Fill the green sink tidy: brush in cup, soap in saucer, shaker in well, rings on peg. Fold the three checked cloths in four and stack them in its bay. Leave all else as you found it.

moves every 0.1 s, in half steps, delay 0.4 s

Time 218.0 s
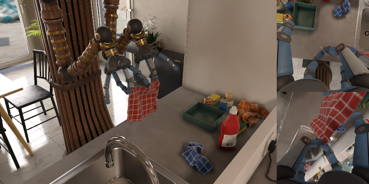C528 R488634495537586466551450430000t500490676i616500677m500509675r385500677e397640565 L523634532537587466508461408000t500511675i616500677m500493673r384500677e453633629

hold
hold
hold
R489504512 L490504513
R478512520 L480510523
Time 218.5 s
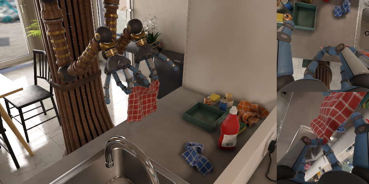C528 R488634495537586466551450430000t500490676i616500677m500509675r385500677e397640565 L523634532537587466508461408000t500511675i616500677m500493673r384500677e453633629

R475512525 L477512529
R475512525 L477514529
R477514521 L479514525
R479516518 L481516522
R490518510502500501500 L491520511503500504500
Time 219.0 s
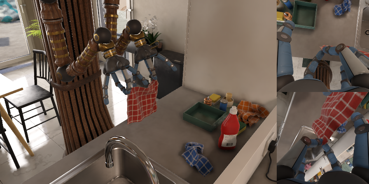C528 R486636496537587466551451430000t500490676i616500677m500509675r385500677e393640567 L521636534537587466508461408000t500511675i616500677m500493673r384500677e453635633

R502522501505500503500 L503522502504500505500
R507524495504500505500 L507524495504500505500
R508524493504500505500 L508526493504500505500
R507524495504500505500 L507524495504500505500
R507522495504500505500 L508522498504500505500
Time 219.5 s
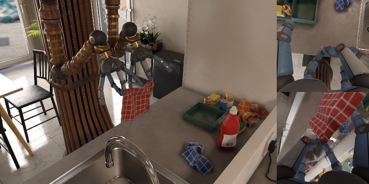C528 R480640501537587466551451430000t500490676i616500677m500509675r385500677e385640572 L516640540536587467509461408000t500511675i616500677m500493673r384500677e456637643

R514520492504500505500 L513520493503500504500
R518520487504500505500 L519520486504500505500
R520518484504500505500 L521520482504500505500
R521518482504500505500 L521518482504500505500
R520518484504500505500 L520518484504500505500
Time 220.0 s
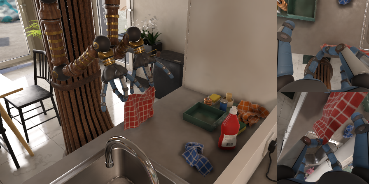C528 R482648499533590471553457427000t500490676i616500677m500509675r385500677e388640570 L518648538532590471510466407000t500511675i616500677m500493673r384500677e456637639

R520518484504500505500 L519518486503500506500
R520518484504500505500 L519518486503500506500
R519518486504500505500 L519520486503500504500
R520518484504500505500 L520520484503500504500
R520518484503500506500 L520518484504500505500
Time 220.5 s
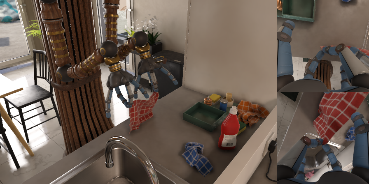C528 R489654493528593475556464425000t500490676i616500677m500509675r385500677e397640564 L525654532527593476512471405000t500511675i616500677m500493673r384500677e455633628

R520516484503500506500 L520516484504500505500
R520518484504500505500 L520518484504500505500
R520516484504500505500 L520518484504500505500e502480460
R520516484504500505500 L519516483504500505500
R520516484504500505500 L519516486504500505500
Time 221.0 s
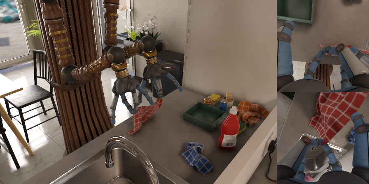C528 R494660488522595479557470424000t500490676i616500677m500509675r385500677e405638559 L530660527522595480514476404000t500511675i616500677m500493673r384500677e456629618

R520516484504500505500 L519516486504500505500
R520516484504500505500 L520516484504500505500
R520514484504500505500 L520516484504500505500
R519516486504500505500 L520516484504500505500
R522516485504500505500 L520516484503500504500
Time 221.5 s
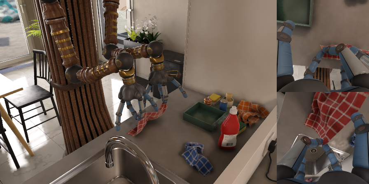C528 R500665483518597484559476423000t500490676i616500677m500509675r385500677e411637555 L535665522517597484515481403000t500511675i616500677m500493673r384500677e457624610

R522516485504500505500 L520516484503500504500
R519514486504500505500 L519516486504500505500
R511508492 L511508492
hold
hold
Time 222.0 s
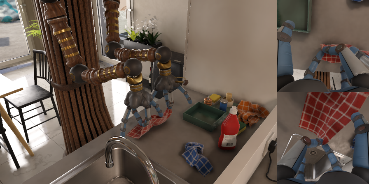C528 R505671478513599489560483422000t500490676i616500677m500509675r385500677e420634549 L541671517512599489515487402000t500511675i616500677m500493673r384500677e462618600

hold
hold
hold
R490500506 L488500509
R480500512502500501500 L474500518502500501500
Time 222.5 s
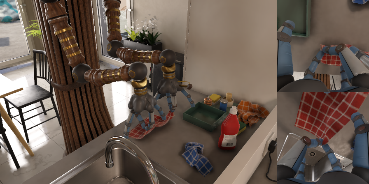C528 R508673476511599491560486421000t500490676i616500677m500509675r385500677e423632546 L544673514510599491516489402000t500511675i616500677m500493673r384500677e465615597

R476500514 L469500522
R477500512501500503500 L470502520501500503500
R477500512 L473502519
R479502513501500503500t500515490 L471504518
R477504512 L471502518503500502500
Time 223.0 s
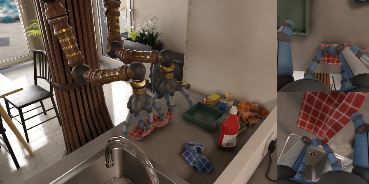C528 R505673477510599491560487421000t500490676i616500677m500509675r385500677e421633548 L540673516510599491516490402000t500511675i616500677m500493673r384500677e462618600

R477502512503500502500 L471502518
R482504513503500502500 L476506519503500504500
R483510514503500504500 L480510516503500504500
R482512515503500504500 L483510514503500504500
R483510514503500504500 L482512515504500505500
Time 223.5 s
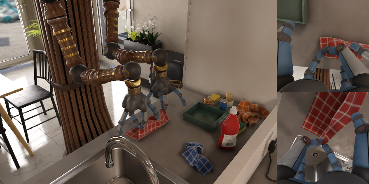C528 R499674480509599492560489421000t500490676i616500677m500509675r385500677e417635550 L532674521508599493516491402000t500511675i616500677m500493673r384500677e459622605

R483510514503500504500 L482512515504500505500
R483512514503500504500 L482510515503500504500
R482512515503500504500 L482510515503500504500
R483510514503500504500 L485512515503500504500
R494512506503500504500 L493514508503500504500
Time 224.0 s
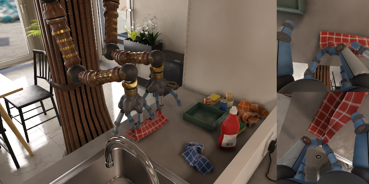C528 R495677483506600495561492421000t500490676i616500677m500509675r385500677e414636552 L527677525505600495516494401000t500511675i616500677m500493673r384500677e457623608

R506514497 L503514499
R510514494502500501500 L507514495501500503500t500487492
R508514493502500501500 L506516497
R507514495501500503500 L505514496502500501500
R506514497501500503500 L505514496502500501500
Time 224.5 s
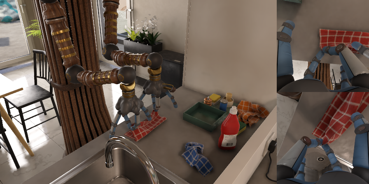C528 R491681485503600498561496421000t500490676i616500677m500509675r385500677e412636553 L523681527502600498516498401000t500511675i616500677m500493673r384500677e457624610

R509514496502500501500 L508514498
R509512496 L507514499502500501500
R504508497 L503508499
hold
hold
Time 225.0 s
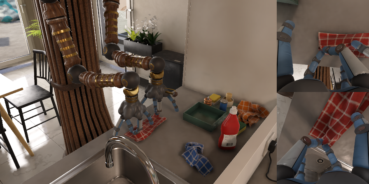C528 R493685483501600499561499421000t500490676i616500677m500509675r385500677e415635551 L525685525500600500516500401000t500511675i616500677m500493673r384500677e459623607

hold
R499498506t500514491
Rt500506494i507500496m500490492r492500496 L498500503t500495495i507500496m500508494r492500496
R497500505t500491500i519500489m500508500r483500491 L497500505t500509501i517500491m500490502r480500489
R494500506t500480502i522500486m500521504r475500484 L496500507t500519503i522500487m500477505r481500489
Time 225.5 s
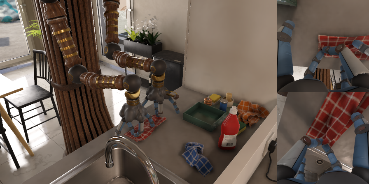C528 R494688482501600500561500421000t500490676i616500677m500509675r385500677e416635550 L526687525500600501516501401000t500511675i616500677m500493673r384500677e460622605

Rt500478504i517500489m500524506r483500489 Lt500520505i520500487m500474507r480500487
R497498505t500486503i512500491m500517505r487500490 L497498505t500513503i513500490m500482505r486500489
R496498507t500496501i508500494r493500494 L497498505t500504501i509500492m500493502r490500492
R496498507i506500495r494500495 L497500505i504500496
R497498505 L497500505i505500496r496500496
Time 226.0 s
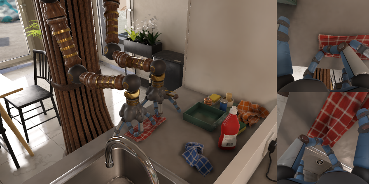C528 R494688483501600500561500421014t500481676i632500668m500515674r369500669e415635550 L525688525500600501516501401015t500519676i631500669m500485674r369500669e459622606

R497498505r498500499 L496498507i503500497r498500498
R493486501 L498486508i504500496
R490474497 L501474510i501500498r497500497
R489468496 L503470511i501500499
R489468496 L505470512
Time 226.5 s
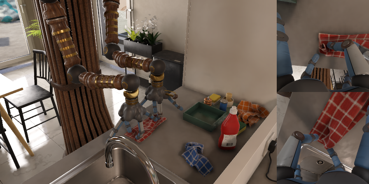C528 R493688484501600500561499421044t500468679i645500658m500532679r355500657e414635551 L525688526500600501516501401044t500532679i644500660m500468679r355500659e459623607

R490470497 L505470512
R490472497 L503472511
R494482499 L502482508
hold
R499498502
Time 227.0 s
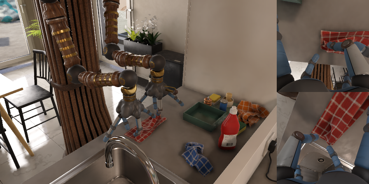C528 R490682482501600500561499421044t500468679i646500658m500532679r354500658e414635551 L525682528500600500516500401044t500532679i646500657m500468679r356500660e458623608

L499498502
hold
hold
R512500502500494500500t500505500m500494500
R526504503500488500500
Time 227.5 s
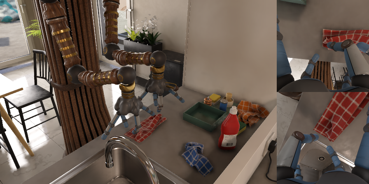C528 R489678481501600500561499421044t500468679i646500658m500532679r354500658e415635550 L526678529500600500516500401044t500532679i646500657m500468679r356500660e458623607

R530504503500484500500t500505500m500494500
R529504502500484500500t500505500m500494500
R529502502498486499500t500505500
R526504503498486499500t500505498i499500501m500492496r501500501
R517502503t500502500i501500500m500498499r500500499
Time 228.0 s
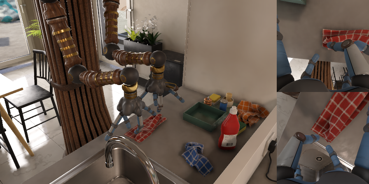C528 R493679481500600500567500426034t500473679i646500658m500526679r354500658e417634549 L526678529500600501516501401044t500532679i646500657m500468679r356500660e458623607

hold
Rr499500499
R498498503500500500500
hold
R499508502
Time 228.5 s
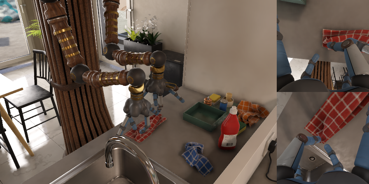C528 R499680481500600500574500432022t500478678i646500657m500520678r355500658e421633547 L526678529500600501516501401044t500532679i646500657m500468679r356500660e458623607

R498518503
R498522503
R498520503
R499520502
R499520502
R498514503
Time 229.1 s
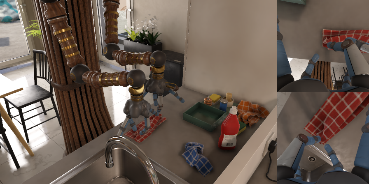C528 R499683481500600500574500432023t500478679i646500657m500521678r354500657e420633547 L526678529500600501516501401044t500532679i646500657m500468679r356500660e458623607

R500506504
R501504503
R499506502
R499504502
R498504503
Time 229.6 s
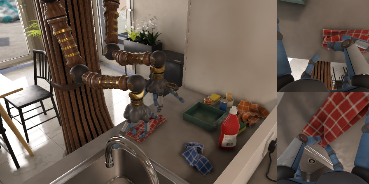C528 R499688481500600500574500432023t500478679i646500657m500521678r354500657e419633548 L526678529500600501516501401044t500532679i646500657m500468679r356500660e458623607

hold
hold
hold
R498498503500498500500t500497500m500503501
R497498505
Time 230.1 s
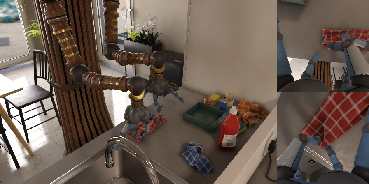C528 R499690481500600500574500432023t500478679i646500657m500521678r354500657e419634548 L526678529500600501516501401044t500532679i646500657m500468679r356500660e458623607

R495498504500498500500t500495500m500506500
R495498504500496500500t500498500m500503500
R494498506t500495500m500506500
Rt500498500m500503500
R495498504498498499500t500494500m500506500
R495498504t500498500m500502500
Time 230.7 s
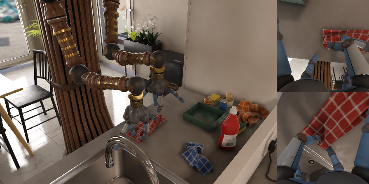C528 R498690482500600500575500433030t500475679i646500657m500524679r354500657e419634548 L526678529500600501516501401044t500532679i646500657m500468679r356500660e458623607

R495498504500498500500t500494500m500507500
R497498505t500498500m500503500
R497498505t500493500m500507500
R495498504t500498500m500502500
R494498506500498500500t500493500m500507500
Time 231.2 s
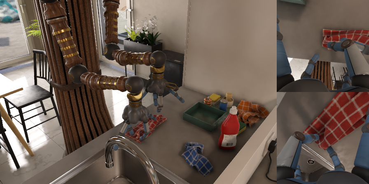C528 R497690482501600500576499435042t500469679i646500657m500531679r354500657e417634549 L526678529500600501516501401044t500532679i646500657m500468679r356500660e458623607

R494498506t500498500m500503500
R495498504t500493500m500507500
R495500504t500498500m500502500
R495500504t500493500m500507500
R495498504499498502500t500498500m500503500
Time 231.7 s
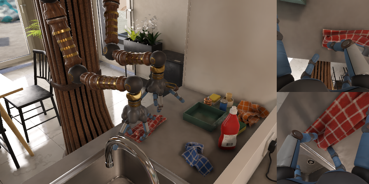C528 R496690483501600500577499436054t500463679i646500657m500537679r354500657e416635550 L526678529500600501516501401044t500532679i646500657m500468679r356500660e458623607

R495496504t500493500m500507500
R497498505m500505500
hold
R498498503
hold
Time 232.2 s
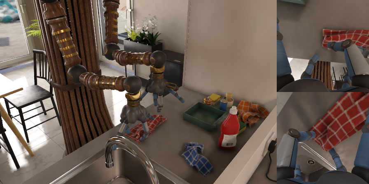C528 R495690483500600500577500437070t500455679i646500657m500545679r354500657e415635550 L526678529500600501516501401044t500532679i646500657m500468679r356500660e458623607

hold
hold
R501476503
R501454503
R499448502
R498454503500500500500
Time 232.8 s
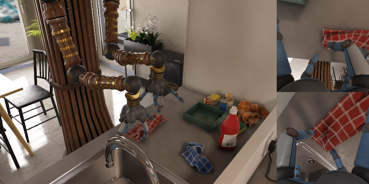C528 R494690484500600500578500437080t500450679i646500657m500549679r354500657e415635550 L526678529500600501516501401044t500532679i646500657m500468679r356500660e458623607

R500470504
hold
hold
R499498502
Rt500503500m500497500
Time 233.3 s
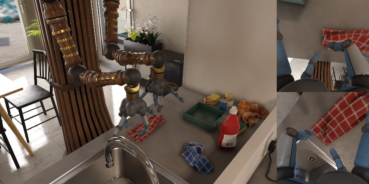C528 R494680484501600500578499437080t500450679i646500657m500549679r354500657e416635550 L526678529500600501516501401044t500532679i646500657m500468679r356500660e458623607

R502498501t500509500m500492500
R504500500500502500500t500512500m500488500
R504500500500504500500t500512500m500488500
R504498500t500512500m500488500
R506498501500504500500t500512500m500488500
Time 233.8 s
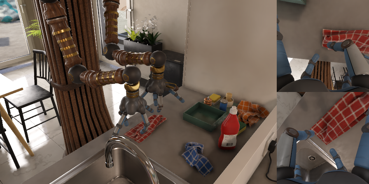C528 R494679484500600500578500437077t500452679i646500657m500548679r354500657e417634549 L526678529500600501516501401044t500532679i646500657m500468679r356500660e458623607

R505500503t500503499i499500501m500496499
R503500502498502499500t500509496i496500503m500486494r505500504
R503500502498504499500t500503500i499500500m500496500r500500501
R503500502500504500500t500506498i499500501m500492497r502500502
R504500500t500510495i495500505m500486493r505500504
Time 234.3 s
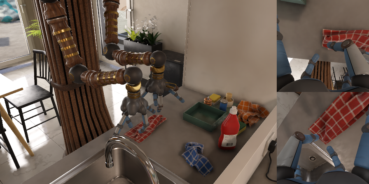C528 R496679483500600500576500434040t500471679i646500657m500531679r354500657e418634548 L526678529500600501516501401044t500532679i646500657m500468679r356500660e458623607

R504498500500502500500t500499501i502500499m500501501r499500499
R503498502500504500500t500503500i498500502m500496499r501500501
R503500502500504500500t500493504i504500496m500509506r495500496
R504500500
R504500500500502500500
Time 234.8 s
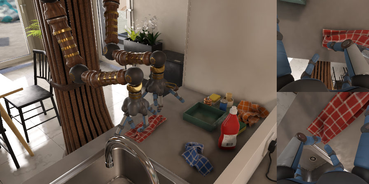C528 R497680483500600500574500433016t500481674i642500661m500517673r358500661e419634548 L526678529500600501516501401044t500532679i646500657m500468679r356500660e458623607

R503498502500504500500m500503501
Ri503500497
R501498503
Ri503500497
Ri503500497
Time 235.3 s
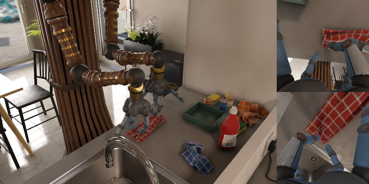C528 R498680482500600500571500430031t500474678i642500661m500525679r354500657e420633547 L526678529500600501516501401044t500532679i646500657m500468679r356500660e458623607

R501500503i503500497
R499508502i503500497
R498518503i506500494
R498524503
R499524502
R499524502
R498522503498500499500
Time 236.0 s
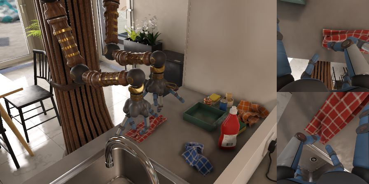C528 R498682482500600500571500430032t500474679i639500664m500526679r354500657e420633547 L526678529500600501516501401044t500532679i646500657m500468679r356500660e458623607

R498514503
R501508503
R501504503
R498504503
R498506503
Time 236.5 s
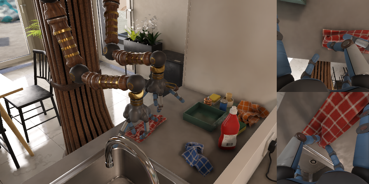C528 R498689482500600500571500430032t500474679i640500663m500526679r354500657e419634548 L526678529500600501516501401044t500532679i646500657m500468679r356500660e458623607

hold
R499502502
hold
hold
Rt500500501
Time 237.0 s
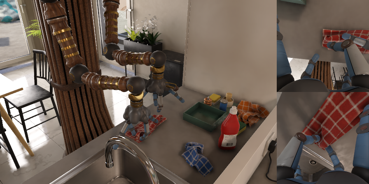C528 R498691482500600500571500430031t500475678i640500663m500525679r354500657e418634549 L526678529500600501516501401044t500532679i646500657m500468679r356500660e458623607

R498500503500498500500t500497501m500503500
R497500505500496500500t500496501
R495502504500496500500t500493501m500505501
R494500506500494500500t500493501m500504501
R494500506t500491502m500506501
R494502506498496499500t500492501m500506500
R494502506498496499500t500491501m500508500
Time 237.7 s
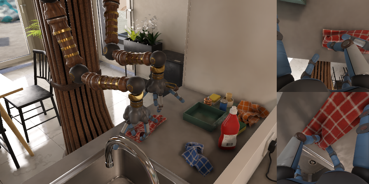C528 R498691482500600500572500431034t500474678i640500663m500527678r354500657e418634548 L526678529500600501516501401044t500532679i646500657m500468679r356500660e458623607

R495500504500496500500t500491501
R494500503500496500500t500490502m500506501
R493502505500496500500m500502500
R494502506500496500500t500492501m500502500
R494502506500496500500
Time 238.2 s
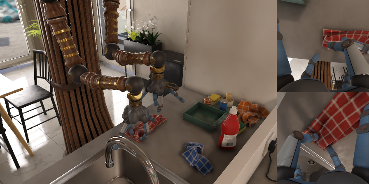C528 R497691483501600500575499434049t500466678i640500663m500535678r354500657e417634549 L526678529500600501516501401044t500532679i646500657m500468679r356500660e458623607

R494502506t500492501m500503500
R494502506498498499500
R494500506498496499500t500493501m500504500
R493502505
R493502505500498500500t500493501m500504500
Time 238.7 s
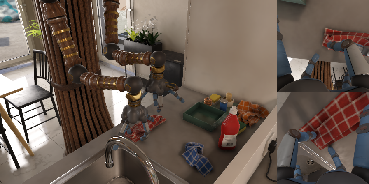C528 R496691483501600500578500437063t500457679i640500663m500539679r354500657e416635550 L526678529500600501516501401044t500532679i646500657m500468679r356500660e458623607

Rt500495501
R495502504498498499500t500494501m500504500
R494500506
R494502506498498499500
Rt500498501
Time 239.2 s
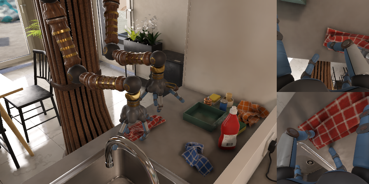C528 R494691484500600501579500439073t500451679i640500663m500544679r354500657e415635550 L526678529500600501516501401044t500532679i646500657m500468679r356500660e458623607

R499502502m500501500
Rt500499501
Rt500500501
hold
Rt500501500
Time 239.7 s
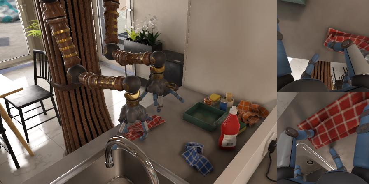C528 R494690485500600500580500440078t500449679i640500663m500547679r354500657e414635551 L526678529500600501516501401044t500532679i646500657m500468679r356500660e458623607

R499502502t500501500
Rt500502500
R499490502
R499470502t500502500
R499452502
R501446503
R501458503
hold
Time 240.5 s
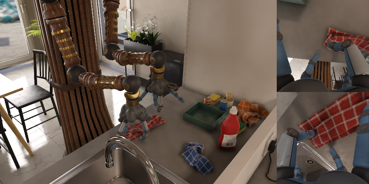C528 R493688484501600500580499440076t500452679i640500663m500548679r354500657e414635551 L526678529500600501516501401044t500532679i646500657m500468679r356500660e458623607

hold
hold
hold
R495498504t500507500m500494500 L503498502498514499500t500498499m500502499r498500498
R494496503t500512500m500489500 L505498503498530499500t500493497i497500502m500509496r499500499
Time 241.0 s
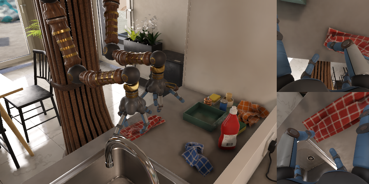C528 R493680484501600500580499440076t500452679i640500663m500548679r354500657e415635550 L526678529500600501516501401044t500532679i646500657m500468679r356500660e458623607

R494498503t500513500m500488500 L507498504500534500500t500497500i500499500m500502500r498500498
R494498503t500513500m500488500 L506498501499534502500t500497499i499500501m500505498r498500498
R494498503t500506500m500489500 L506498501499534502500t500491496i496500503m500514494r501500501
R494498503t500506500m500494500 L506498501500534500500t500499500i501500500m500501500r497500497
R494498503t500502499m500498499 L508498502500534500500t500495498i497500503m500506497r499500499
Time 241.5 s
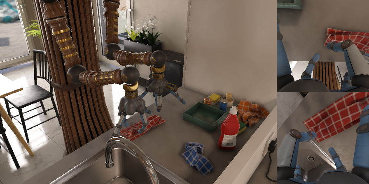C528 R492680485501600500580499440056t500463679i640500663m500539679r354500657e415635550 L527678529500600500498500400034t500527677i644500659m500474677r357500661e460624608

R494496503t500507498i505500496m500494497r502500502 L508496502500534500500t500506503i503500498m500491504r495500496
R494496503t500501500m500498500r501500500 L507496504498534499500
R493498505i505500496 L507498504498534499500m500493504
R493500505i504500496r499500499 L508498502500534500500i501500499
R494498503i502500498r497500497 L508498502499532502500
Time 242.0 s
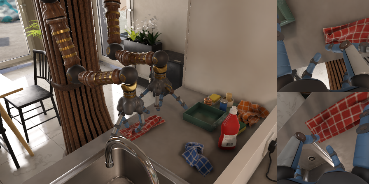C528 R491680485501600500580499440038t500472679i640500663m500530679r354500657e414635551 L529678529500600501468500405024t500523676i644500660m500479675r359500662e463624608

R494498503r497500497 L506498501499532502500
R493498505r495500496 L505498503500534500500
R491498504 L505496503500534500500
R492498502500502500500r495500496 L507498504500534500500
R494498503r496500497 L508498502498534499500
